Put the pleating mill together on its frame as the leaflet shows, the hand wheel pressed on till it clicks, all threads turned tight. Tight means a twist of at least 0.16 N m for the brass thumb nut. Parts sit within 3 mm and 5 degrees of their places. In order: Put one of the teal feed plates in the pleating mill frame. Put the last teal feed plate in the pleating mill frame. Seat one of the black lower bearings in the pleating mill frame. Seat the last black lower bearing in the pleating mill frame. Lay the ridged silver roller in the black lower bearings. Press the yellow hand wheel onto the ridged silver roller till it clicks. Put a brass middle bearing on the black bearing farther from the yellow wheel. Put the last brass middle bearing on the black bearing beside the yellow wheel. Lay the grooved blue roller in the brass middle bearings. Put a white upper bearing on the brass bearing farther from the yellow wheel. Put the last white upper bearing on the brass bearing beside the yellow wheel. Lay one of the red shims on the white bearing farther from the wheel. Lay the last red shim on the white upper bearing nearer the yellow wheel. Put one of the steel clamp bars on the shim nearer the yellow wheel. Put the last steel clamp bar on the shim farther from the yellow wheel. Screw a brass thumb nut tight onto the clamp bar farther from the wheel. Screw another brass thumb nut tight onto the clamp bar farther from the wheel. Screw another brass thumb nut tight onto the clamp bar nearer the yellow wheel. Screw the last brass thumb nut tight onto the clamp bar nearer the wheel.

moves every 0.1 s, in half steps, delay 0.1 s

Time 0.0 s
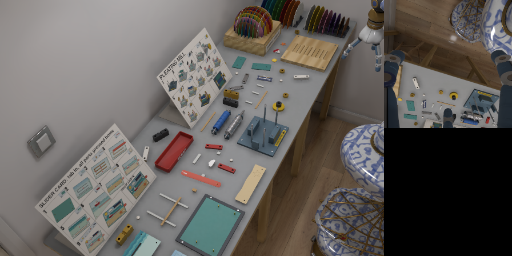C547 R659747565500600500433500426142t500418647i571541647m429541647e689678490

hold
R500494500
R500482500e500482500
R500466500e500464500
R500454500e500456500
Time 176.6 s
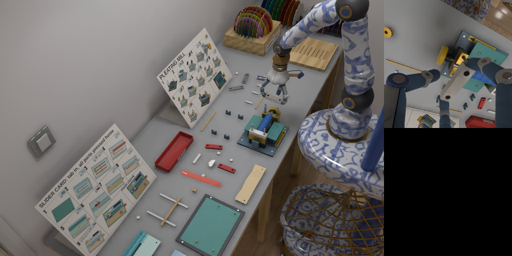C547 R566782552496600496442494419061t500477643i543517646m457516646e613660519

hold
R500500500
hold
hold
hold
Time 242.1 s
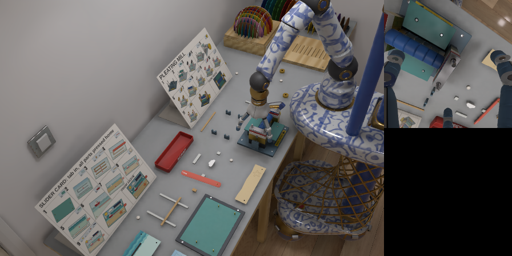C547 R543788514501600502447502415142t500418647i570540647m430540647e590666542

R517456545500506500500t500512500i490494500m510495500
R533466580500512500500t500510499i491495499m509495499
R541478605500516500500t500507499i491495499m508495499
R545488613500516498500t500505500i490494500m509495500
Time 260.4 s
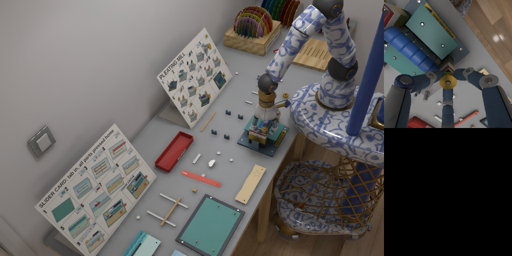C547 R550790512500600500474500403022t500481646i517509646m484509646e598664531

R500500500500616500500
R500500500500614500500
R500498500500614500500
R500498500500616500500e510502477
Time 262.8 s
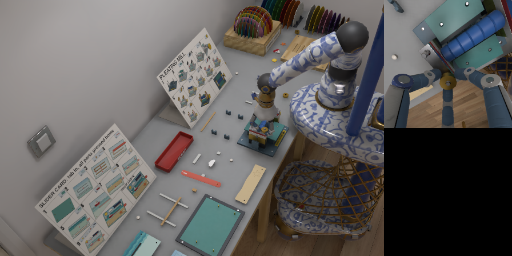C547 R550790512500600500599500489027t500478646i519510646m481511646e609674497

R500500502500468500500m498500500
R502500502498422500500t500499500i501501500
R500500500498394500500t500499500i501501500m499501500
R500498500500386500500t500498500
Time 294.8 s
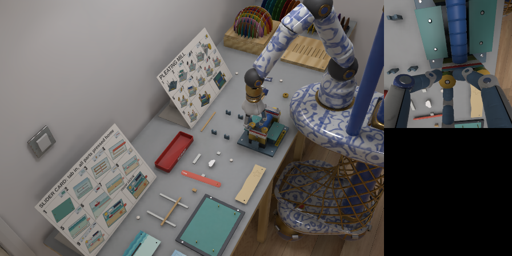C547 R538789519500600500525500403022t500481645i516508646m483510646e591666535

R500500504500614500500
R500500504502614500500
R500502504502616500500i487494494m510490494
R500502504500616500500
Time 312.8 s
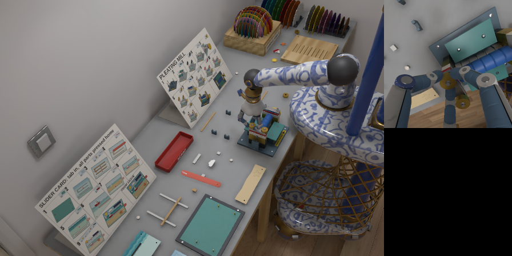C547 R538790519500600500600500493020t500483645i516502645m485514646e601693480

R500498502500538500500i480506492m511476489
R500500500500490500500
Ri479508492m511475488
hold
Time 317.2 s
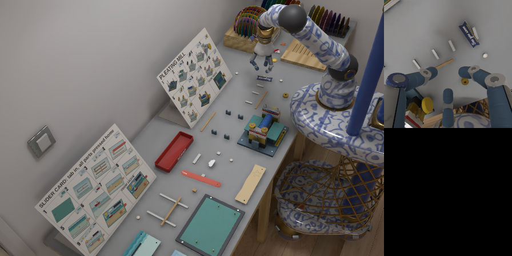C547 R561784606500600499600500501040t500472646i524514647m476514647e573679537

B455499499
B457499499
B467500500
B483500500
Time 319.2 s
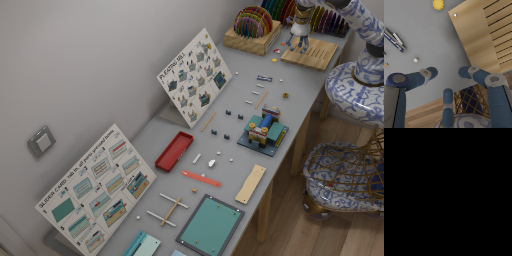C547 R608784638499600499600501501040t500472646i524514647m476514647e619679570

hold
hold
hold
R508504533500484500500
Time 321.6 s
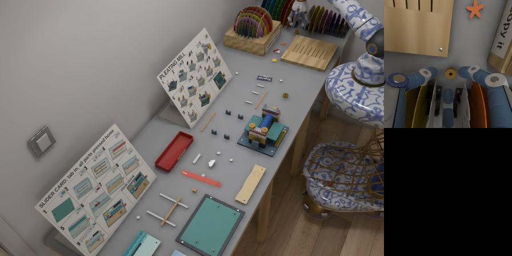C547 R627803721501600499439501580040t500472646i524514647m476514647e637713645

R501510508502492500500
hold
hold
R498516504
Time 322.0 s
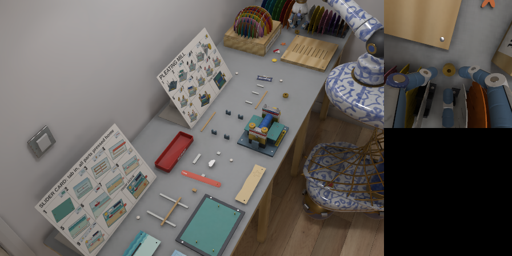C547 R628807724500600500431500573040t500472646i524514647m476514647e639718648

R498530506502500502500
R498538504
R500536500
R500530500
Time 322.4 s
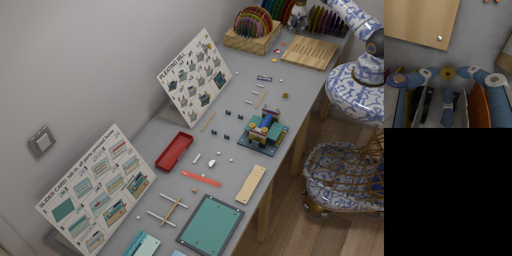C547 R628812725500600500431499573040t500472646i524514647m476514647e639721649

R500520500
R500510500
hold
hold
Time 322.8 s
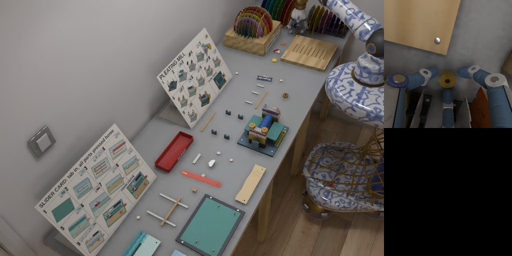C547 R628817725499600501431499573040t500472646i524514647m476514647e639724650

hold
Rt500502500i497498500m502498500
Rt500508500i495497500m504497500
Rt500507500m504497500
Ri495497500m505498500
Rt500504500i495497500m505498500
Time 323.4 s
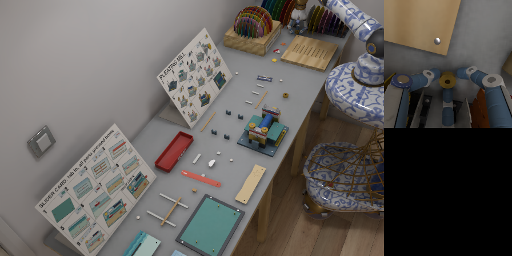C547 R628817725499600501432499573030t500478646i521512647m479512647e639724650

Rt500501500i499499500m501499500
Rt500504498i495497497m505497497
Rt500507497i491495495m509494495
Rt500508497
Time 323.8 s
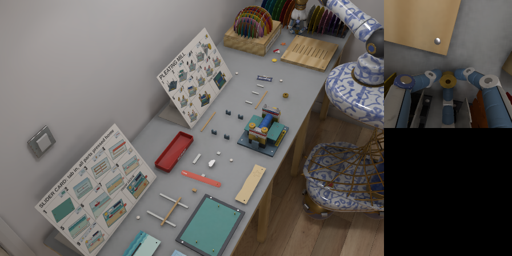C547 R628817725499600501432499573024t500480646i517510647m482511647e639724650

Rm509495496
Ri492495496
Rt500507497
Ri491495496
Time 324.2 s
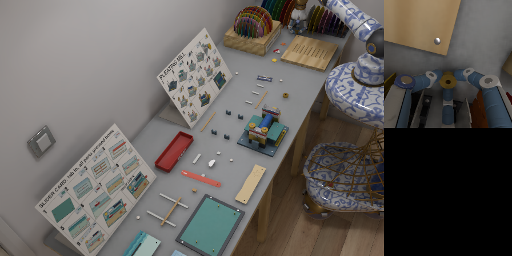C547 R628817725499600501432499573022t500481646i516510646m483510646e639724650

R500494500m509494496
R500472500e492488493
R498448496
R491438477500490500500
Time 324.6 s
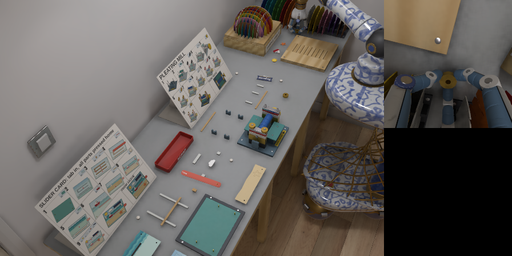C547 R628815725499600501432499573022t500481646i516510646m483510646e639723649

R485440455500478500500t500508496i491494495m510495495
R475446420498462498500t500509496i490493495m511494495
R465452391498448498500i489493494m512493494
R460460377498438500500t500509496
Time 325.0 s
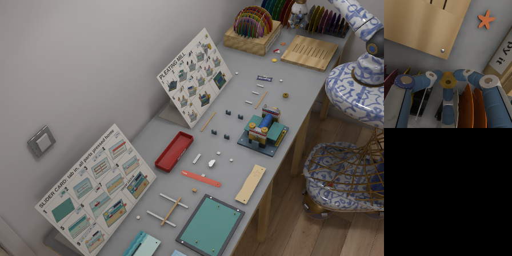C547 R624802716499600501421499561022t500482646i516510646m483510646e635707641

R460466375498434500500
R462470379498432498500
R462472383498430498500
R463476387496430498500e506444434
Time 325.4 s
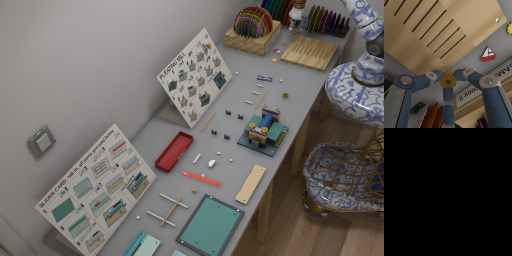C547 R616795690499600501402499519022t500482646i516509646m483510646e634686624

R465478391496430498500e510452439
R465480393498430498500e516458443
R467480396498430500500e520462447
R469482400498430500500
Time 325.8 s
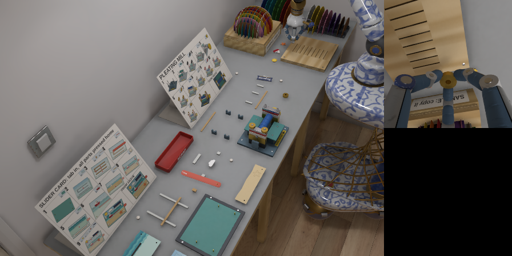C547 R608790667500600501405500468022t500482646i516509646m483510646e636675610

R469482402498430498500
R469484402498430498500
R468484404498430500500
R468484404498432500500
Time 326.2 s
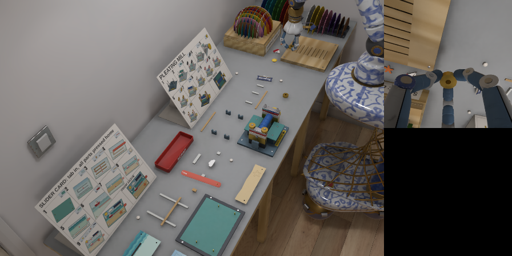C547 R601786645500600500434500425022t500482646i516509646m483510646e641668600

R470486404498432500500
R470486404498432500500
R470486406498432500500
R468488404498432500500
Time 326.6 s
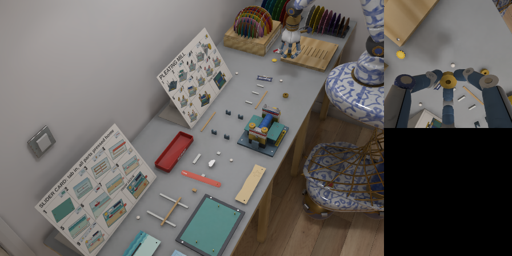C547 R594783625500600500480500402022t500482646i516509646m483510646e644665593

R469488402498432500500
R469488400498432500500
R469488400498432500500
R467490396498432500500
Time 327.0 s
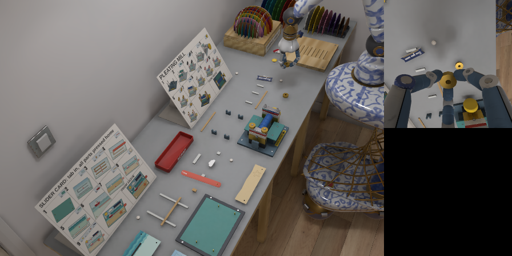C547 R588781606500600500524500403022t500482646i516509646m483510646e645663587

R465490393498432500500e486504473
R463490389498432502500
R462492385498432502500
R460494379498432500500
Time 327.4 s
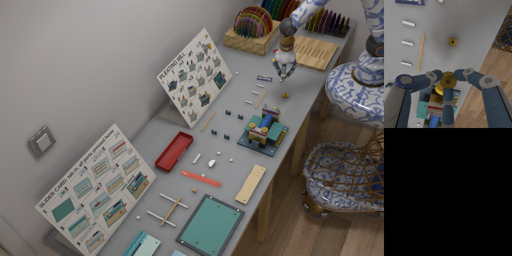C547 R580779580501600500573500432022t500482646i516509646m483510646e642664582

R460498377498434500500
R460504377498440502500
R464510383498448502500
R474520414498464502500
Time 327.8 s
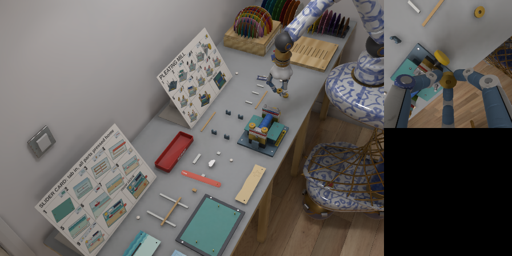C547 R571778554501600500597499474022t500482646i516509646m483510646e633669576

R483528451498478502500
R493520482
hold
R500500500500500500500
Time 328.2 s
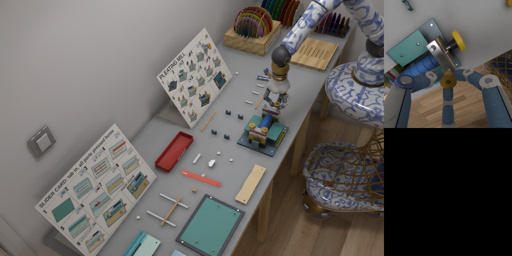C547 R567783541501600500600499493022t500482646i516509646m483510646e625674572

R500498500500500500500
hold
hold
hold
R502500502
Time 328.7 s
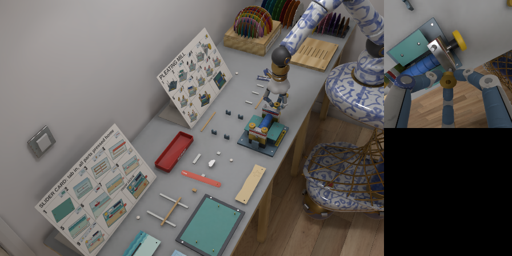C547 R567783541500600500600500494022t500482646i516509646m483510646e625674572

R502498504
hold
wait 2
R500502500
R502506498t500510495i489494495m512494494
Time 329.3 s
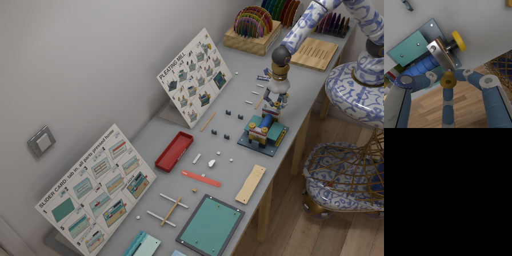C547 R567783541500600500600500493022t500482646i516509646m483510646e626673573

R504508498
R506508498
R504510500
R502510500
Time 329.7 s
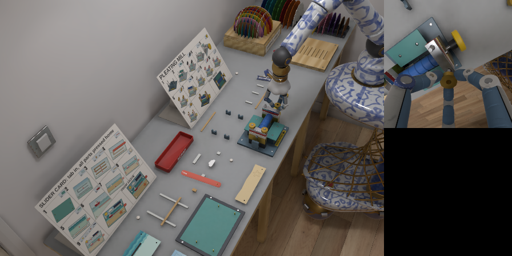C547 R567784541500600500600500493022t500482645i517510646m484511646e625674572

R500510500
R500510500
R500510500
R500510500
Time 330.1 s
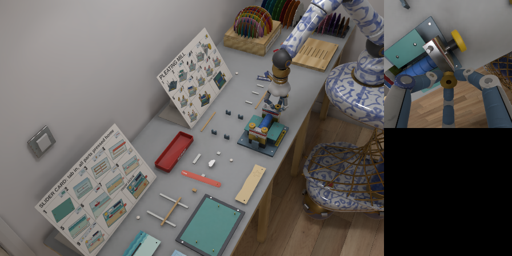C547 R567787541500600500600500493022t500482645i517510646m484511646e624675572

R500508500
R500508500e499500490
R500508500e501500490
Re500500496
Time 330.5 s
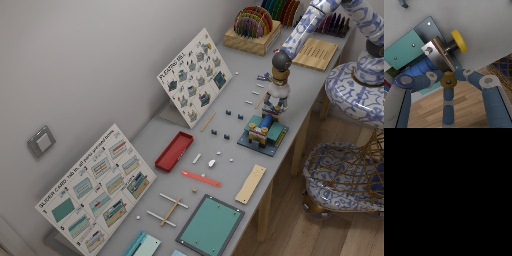C547 R567789541500600500600500493022t500482645i517510646m484511646e623675571

R500500500
R500500500
hold
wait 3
R502500502500546502500t500509496i488493494m511492495
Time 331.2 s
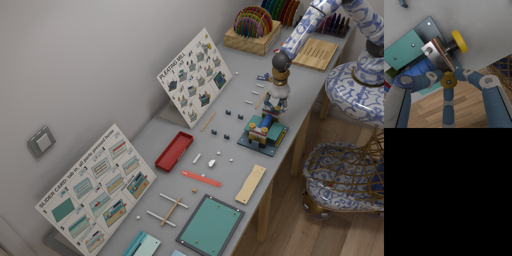C547 R567789541500600500600500493022t500482645i517510646m484511646e623675571

R502500502502594502500
R502500502502612500500
R500500500500612500500
R500500500500612500500
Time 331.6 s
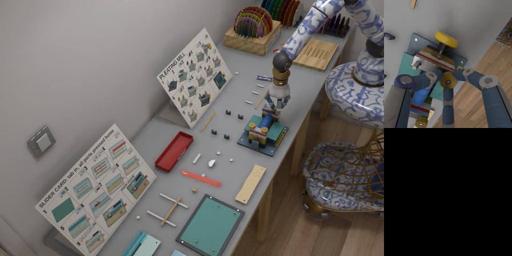C547 R567789541500600500576500435022t500482645i517509646m483510646e625674567

R500500500500614500500
R500502502500614500500e510500467
R500500502500612500500
R500500500500612500500
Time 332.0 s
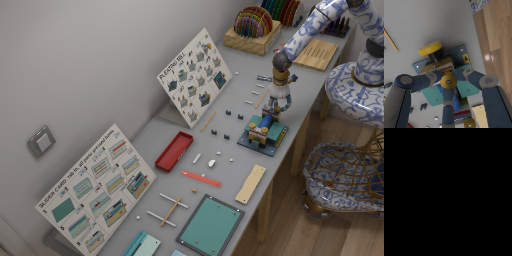C547 R568789541500600500501500400022t500482645i517509646m484510646e627674561

R500502500502614500500
R500500500502614500500
R500500500500612500500i487495494
R500502502500612500500
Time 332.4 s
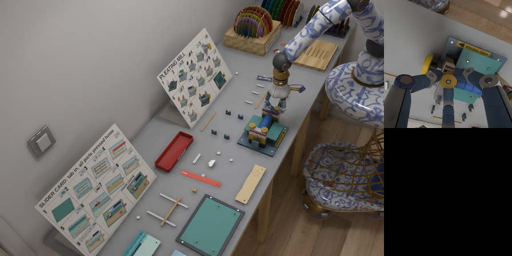C547 R568789541500600500426500432022t500482646i517509646m484510646e629674555

R500502502500612500500e508506464
R498500502500612500500
R498500502502612500500
R498502502502614500500
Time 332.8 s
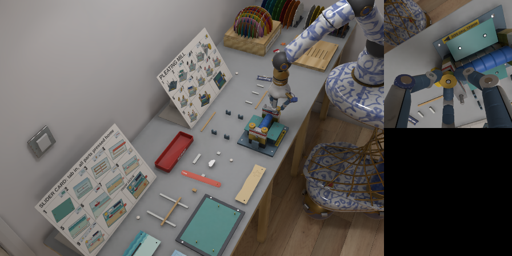C547 R568789541500600500400500509022t500482646i517509646m484510646e630675548

R498502502502614502500
R498500502502612502500
R498500502500612502500
R498502502500614500500e509516462
